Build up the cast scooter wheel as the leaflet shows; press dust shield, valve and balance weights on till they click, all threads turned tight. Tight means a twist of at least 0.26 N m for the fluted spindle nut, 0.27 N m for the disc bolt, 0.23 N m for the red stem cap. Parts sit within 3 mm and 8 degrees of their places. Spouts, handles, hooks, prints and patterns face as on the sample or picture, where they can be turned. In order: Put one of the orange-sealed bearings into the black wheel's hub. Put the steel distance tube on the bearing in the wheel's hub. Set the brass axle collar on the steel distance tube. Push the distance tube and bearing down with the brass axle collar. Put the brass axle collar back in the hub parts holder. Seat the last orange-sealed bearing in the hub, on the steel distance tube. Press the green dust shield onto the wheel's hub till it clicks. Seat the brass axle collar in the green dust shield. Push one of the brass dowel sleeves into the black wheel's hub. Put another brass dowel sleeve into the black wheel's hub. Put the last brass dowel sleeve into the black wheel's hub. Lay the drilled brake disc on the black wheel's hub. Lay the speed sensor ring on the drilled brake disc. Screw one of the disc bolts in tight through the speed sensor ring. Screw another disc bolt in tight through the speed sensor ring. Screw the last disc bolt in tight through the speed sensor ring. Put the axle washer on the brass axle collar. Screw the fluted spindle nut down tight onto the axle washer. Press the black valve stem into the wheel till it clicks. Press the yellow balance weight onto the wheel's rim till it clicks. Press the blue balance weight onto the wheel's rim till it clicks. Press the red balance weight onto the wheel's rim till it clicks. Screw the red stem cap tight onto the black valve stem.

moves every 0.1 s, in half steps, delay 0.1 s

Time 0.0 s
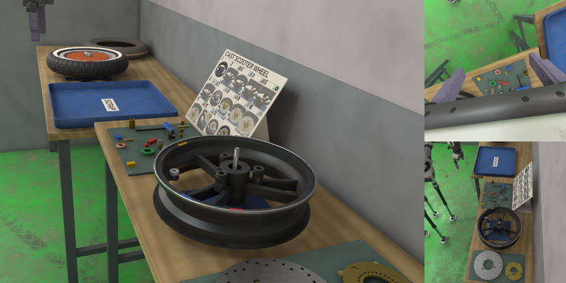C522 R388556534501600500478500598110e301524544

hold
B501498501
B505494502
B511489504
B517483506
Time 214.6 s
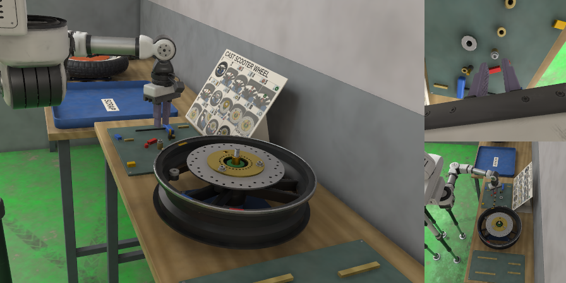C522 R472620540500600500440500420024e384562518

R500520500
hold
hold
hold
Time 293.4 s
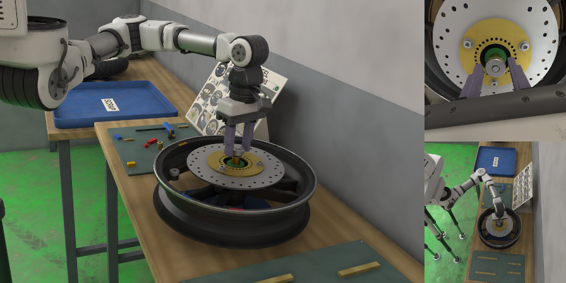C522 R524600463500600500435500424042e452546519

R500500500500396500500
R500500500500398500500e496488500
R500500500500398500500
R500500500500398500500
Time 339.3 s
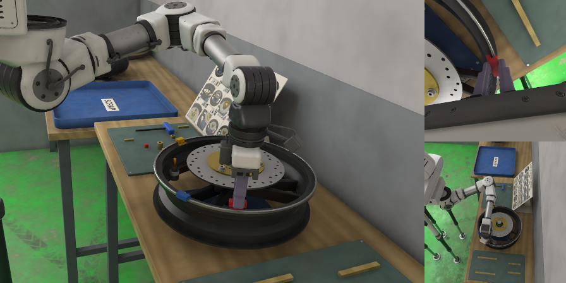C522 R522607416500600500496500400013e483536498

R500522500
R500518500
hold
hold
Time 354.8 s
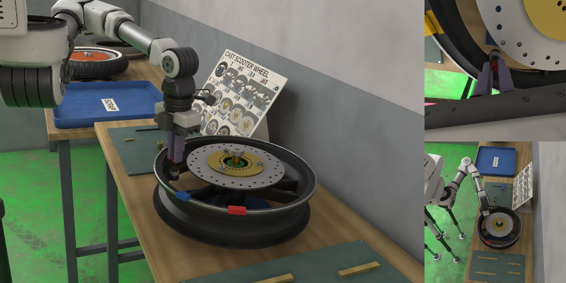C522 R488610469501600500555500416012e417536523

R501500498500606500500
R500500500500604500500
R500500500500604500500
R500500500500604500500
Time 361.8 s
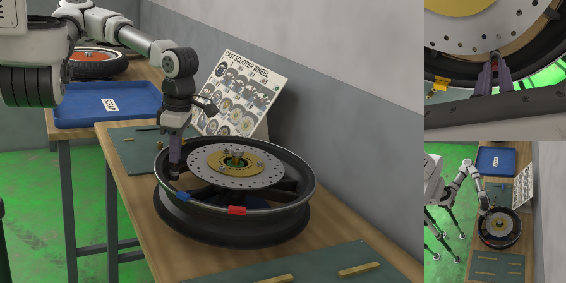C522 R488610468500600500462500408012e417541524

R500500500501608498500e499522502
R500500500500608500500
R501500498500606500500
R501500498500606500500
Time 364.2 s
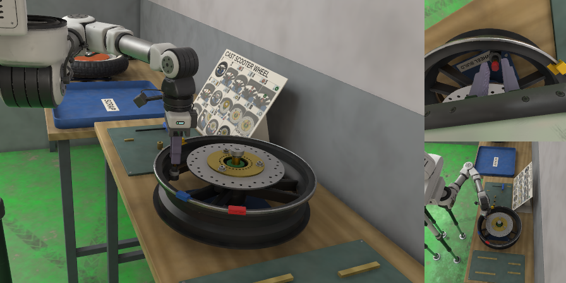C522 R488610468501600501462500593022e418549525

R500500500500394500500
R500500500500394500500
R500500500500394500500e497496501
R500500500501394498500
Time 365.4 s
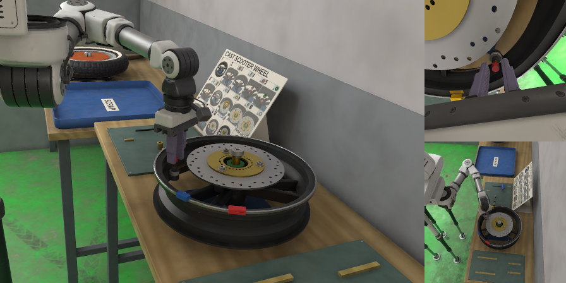C522 R488610468501600501465501406022e418541524

R500500500500394500500
R500500500500394500500e496486500
R500500500500396500500
R499500502500396500500
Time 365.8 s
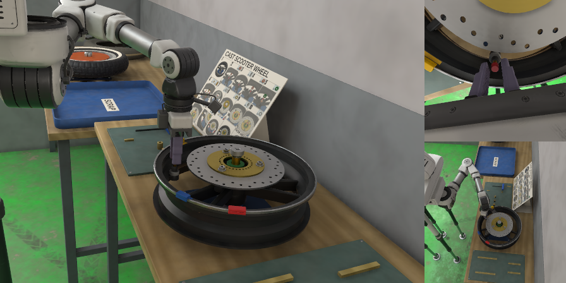C522 R488610468500600500543500410022e418537524

R500500500501394498500
R498500499500394500500e496488499
R498500499500394500500
R500500500500400500478
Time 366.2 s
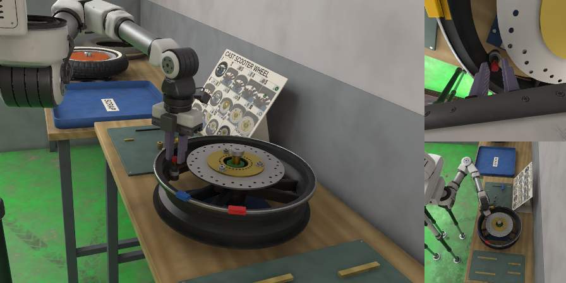C522 R488610468501600500594500467022e417534523

R500500500500436500500
R500500500500474500500
hold
hold
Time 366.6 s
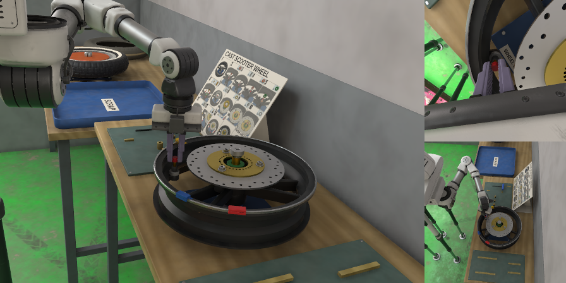C522 R488610468501600501600499506012e418532522

hold
hold
R500500500500546500500
R500500500500590500500
R502500501500604500500
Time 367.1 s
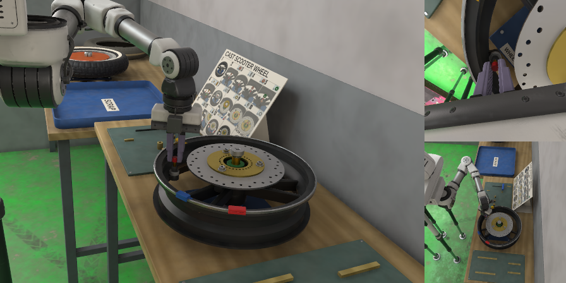C522 R488610468500600501596500473012e418533523

R502500501500606500500
R502500501500606500500
R502500501500606500500e500528506
R502500501500606500500
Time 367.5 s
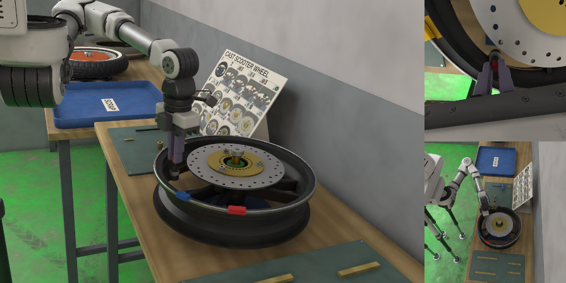C522 R488610468500600501548500412012e417538524

R502500501500606500500
R503500499500608500500
R503500499500608500500
R503500499500606500500
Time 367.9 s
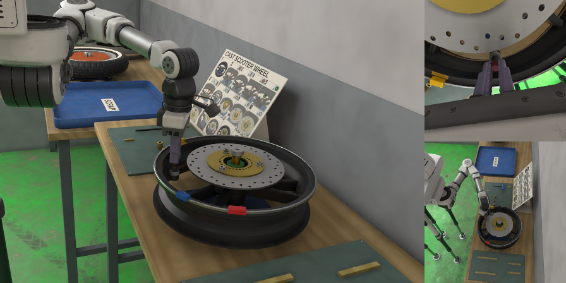C522 R488610468500600501470501405012e418541524

R501500498501606498500
R501500498499606497500
R501500498498606499500
R501500498500606500500
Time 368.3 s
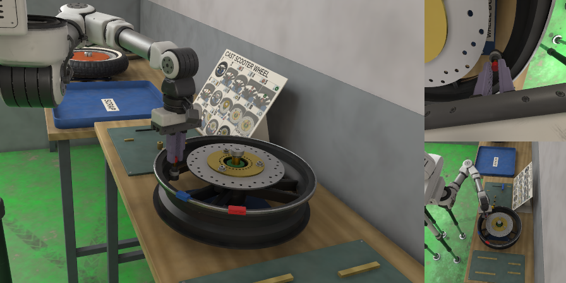C522 R488610468500600500411501455012e417544525

R501500498500608500500
R501500498500608500500
R501500498500606500500
R501500498498606499500
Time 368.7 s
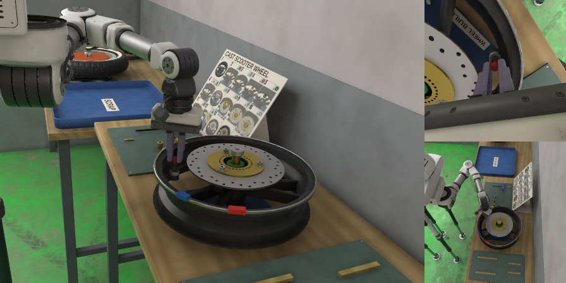C522 R488610468500600501406500533012e418546525

R501500498498606499500
R500500500500606500500
R500500500500608500500e499520502
R500500500500608500500
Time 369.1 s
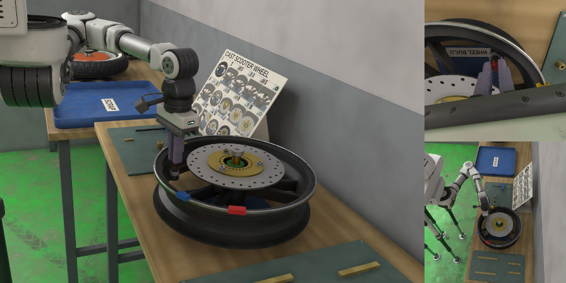C522 R488610468500600501459499591012e417549525

R500500500500606500500
R500500500500606500500
R500500500500600500510
R500500500500564500500
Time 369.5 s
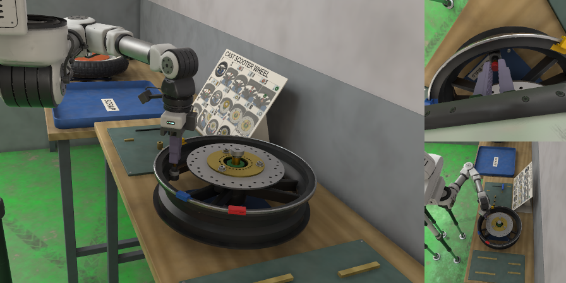C522 R488611468501600501535499594012e417552526

R500500500500524500500
R500500500500502500500
R500500500500488500500
R500500500500452500500
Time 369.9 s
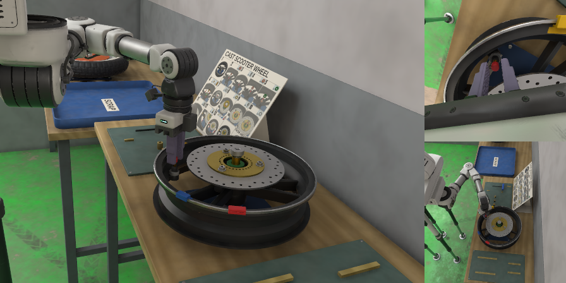C522 R488610468501600501542499591022e417552526

R500500500500416500500
R500500500500400500500
R500500500498398499500
R500500500498398499500e498500499
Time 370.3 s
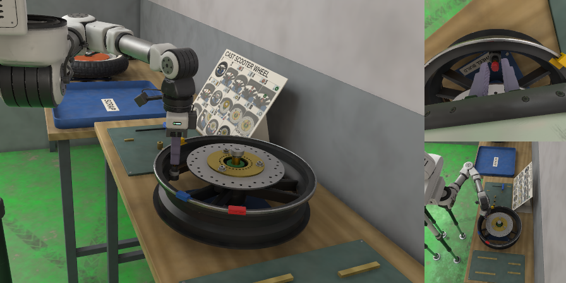C522 R488611468501600500474500597022e417549525

R500500500500398500500
R501500498500398500500
R501500498500396500500
R500500500500396500500
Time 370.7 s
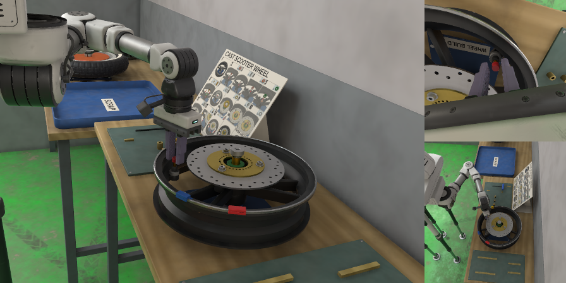C522 R488611468501600501419500559022e417548525

R500500500498398499500
R500500500498398499500
R500500500500396500500
R500500500500396500500
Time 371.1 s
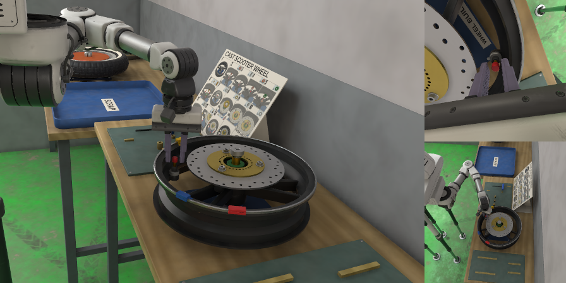C522 R488611468501600501403501476022e417545525

R500500500500398500500e501494498
R500500500500398500500
R502500501500398500500
R500500500500398500500
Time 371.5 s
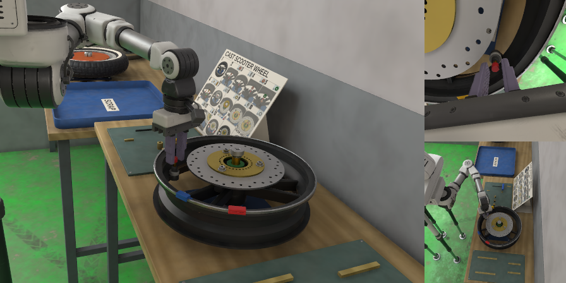C522 R488610468500600501448501415022e418542525

R500500500500396500500
R500500500500396500500e498488499
R500500500500398500500
R500500500501398498500
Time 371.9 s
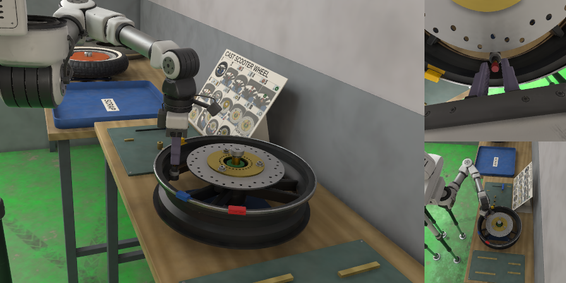C522 R488611468500600500522500403022e418539524

R500500500501398498500
R499500502500396500500e496488499
R500500500498404499478
R500500500500438500500
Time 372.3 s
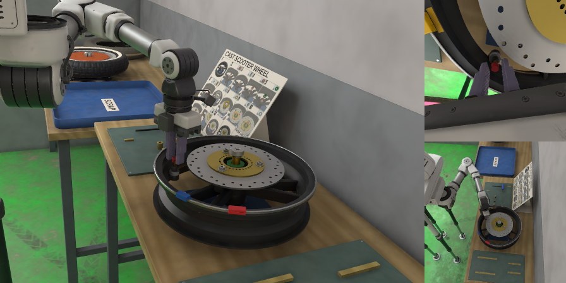C522 R488611468501600500583499445022e417536523

R500500500500474500500
R500500500
hold
hold
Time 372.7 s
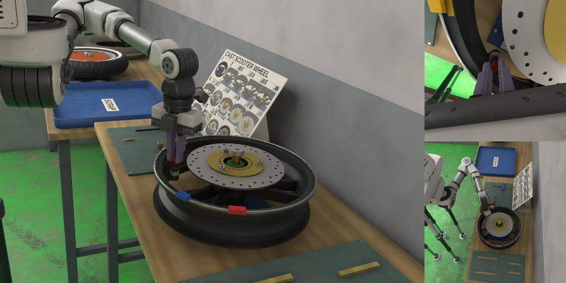C522 R488611469501600500589499455012e417535523

hold
hold
R500500500500542500500
R500500500500582500500
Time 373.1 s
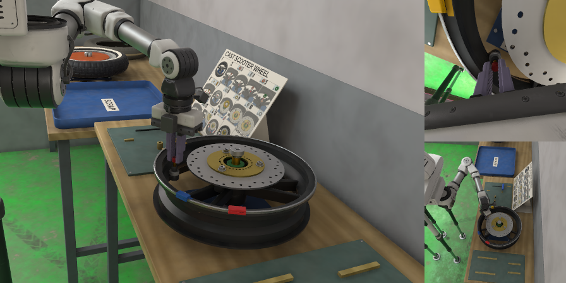C522 R488611469501600500583499444012e417536523

R500500500500594500500
R500500500500596500500
R501500498500596500500
R501500498502596501500
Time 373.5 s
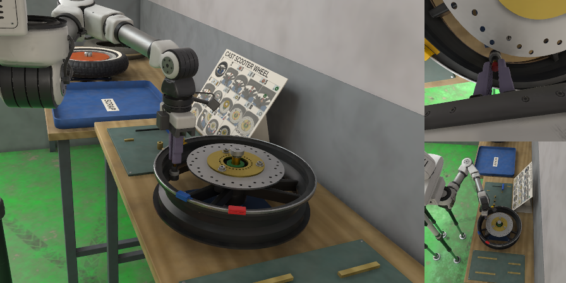C522 R488611468501600500525500403012e417539524

R500500500500596500500
R500500500500596500500e499520504
R500500500500596500500
R500500500500598500500
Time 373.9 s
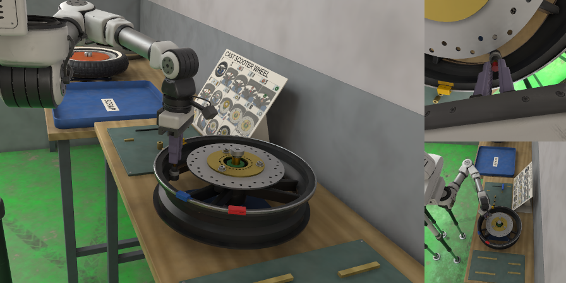C522 R488611468500600500455500411012e417543525

R501500498500598500500
R501500498500596500500
R500500500500596500500
R500500500501592498500
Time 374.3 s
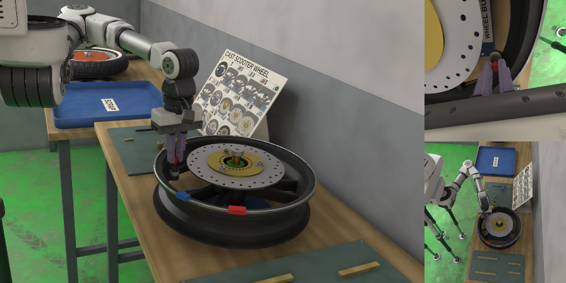C522 R488611468500600500407500464012e417545525

R500500500500572500500
R500500500500552500500
R500498500500542500500
R500498500500540500500
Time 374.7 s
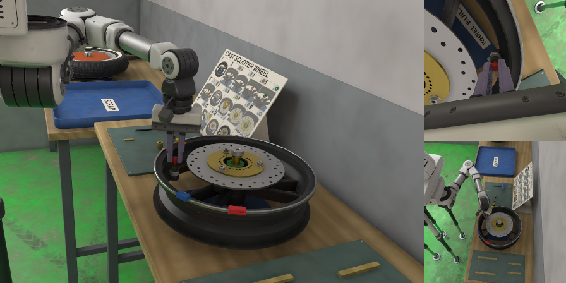C522 R488611468500600500400500508012e417546525

R500498500500540500500
R500498500500540500500
R500498500500538500500
R500498500501540498500
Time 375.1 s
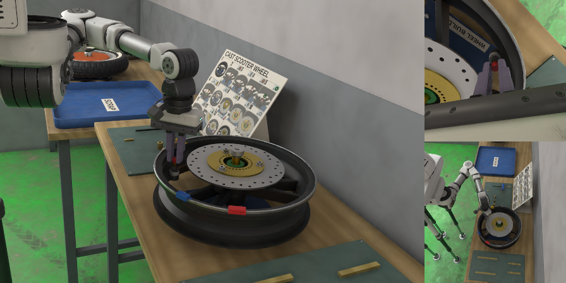C522 R488611468500600501407500537012e417547525

R500498500501546498500
R500498500500548500500
R500498500500540500500
R501498498500530500500
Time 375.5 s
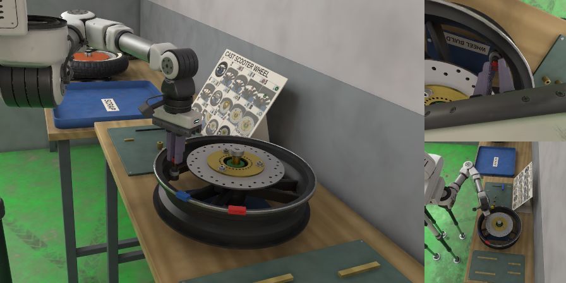C522 R488611468501600501424500564012e417548525

R501498498500524500500
R500498500500522500500
R500498500500522500500
R500498500500524500500
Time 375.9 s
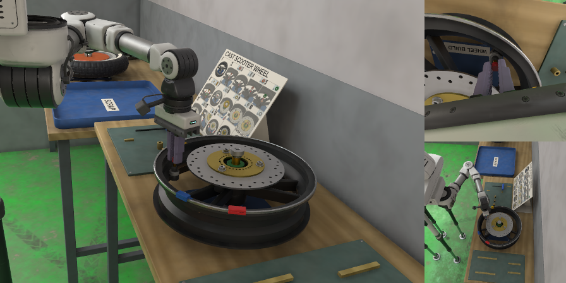C522 R488611468501600501436500576012e417548525

R500498500500526500500
R500498500500526500500
R500498500500526500500
R500498500500528500500
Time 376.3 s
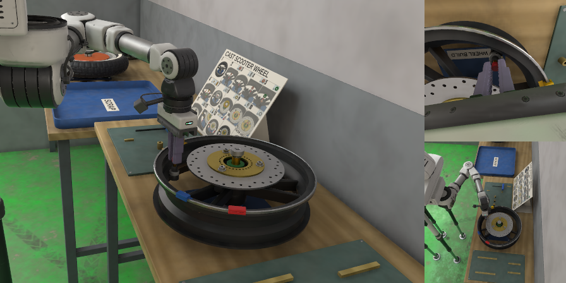C522 R488611468501600501451500587012e417549525

R500498500500528500500
R500498500500528500500
R500498500500528500500
R500498500500530500500e503508499
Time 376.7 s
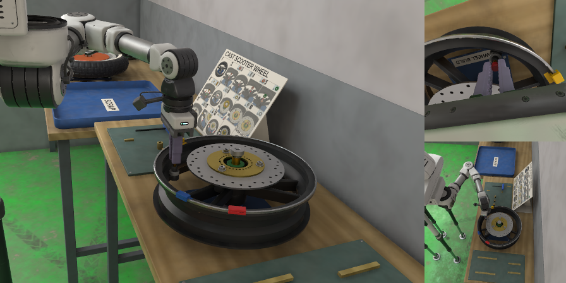C522 R488611468501600501470500595012e417549525

R500498500500532500500
R500500500500532500500
R500500500500532500500
R500500500500536500500
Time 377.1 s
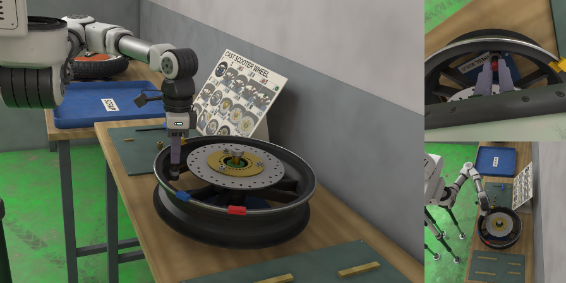C522 R488611468501600500493500600012e417551525

R500500500500558500500
R500500500500574500500
R500500500500552500500
R500500500500520500500
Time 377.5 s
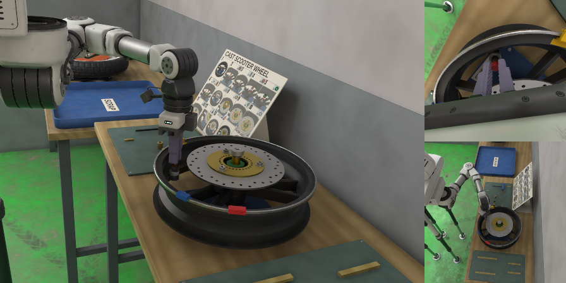C522 R488611468501600500533500594012e417552526

hold
hold
R500500500502500501510
hold
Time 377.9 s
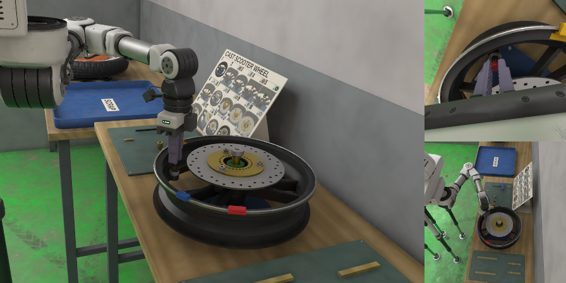C522 R488611468501600500535500594012e417552526

R500500500500500500500
hold
hold
hold
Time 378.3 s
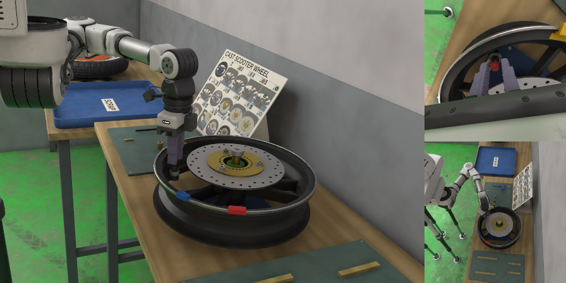C522 R488611468501600500535499594022e417552526

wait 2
R500486500
R500470500
R500444500
R499422502500500500540
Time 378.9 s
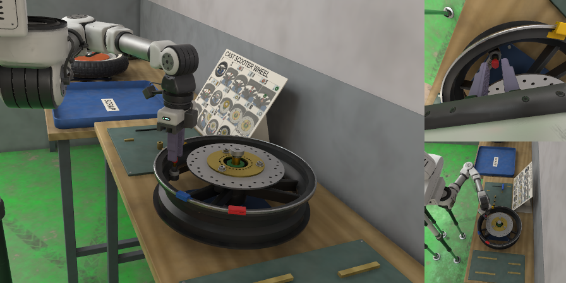C522 R488606468501600500535499594022e417548525

R500408500500500500540
R500402500499500502540
R500404500499500502540
R500412500500500500540
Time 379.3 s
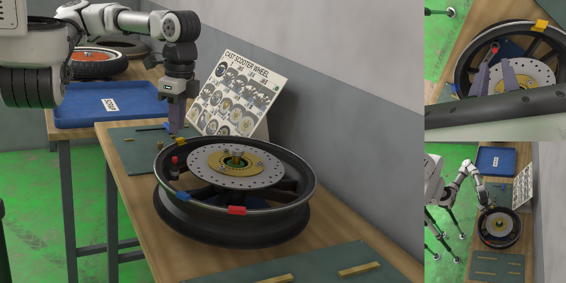C522 R488586469501600500535499594036e417538524

R500436500500500500540
R500460500500500500540
R500482500500500500540
R500496500500500500540
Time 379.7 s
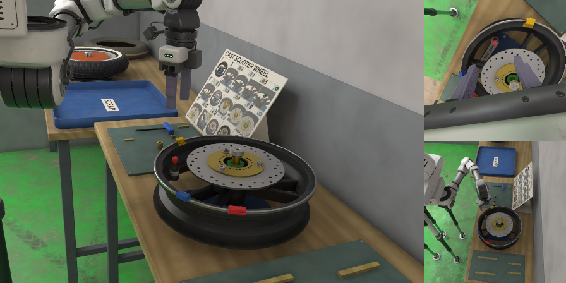C522 R488573468501600500535499594070e418534523

R500500500500500500533
hold
hold
hold
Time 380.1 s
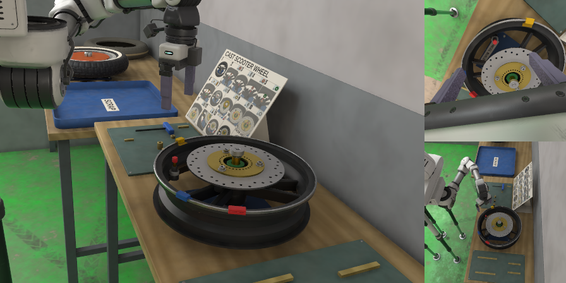C522 R488573468501600500535499594110e418534523

hold
hold
hold
hold
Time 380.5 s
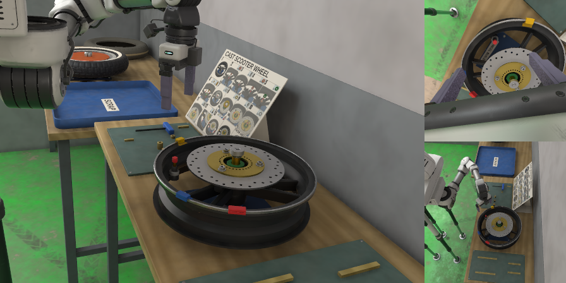C522 R488573468501600500535499594110e418534523

hold
hold
hold
hold
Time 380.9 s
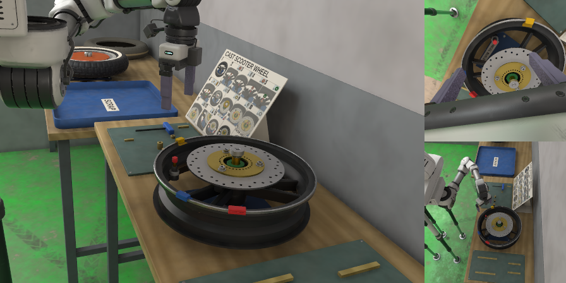C522 R488573468501600500535499594110e418534523

done
